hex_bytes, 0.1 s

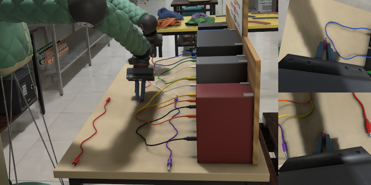R -34 552 1558, -10 86 -49, -98 0 19, 11. L 41 493 2056, 8 86 50, 99 0 -15, 11. Base. Camera 567, -2 32 95, 100 7 0

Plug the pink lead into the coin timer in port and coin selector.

8457FB7738148027DAFFF7F48017F47EC7FE826FFF800800800
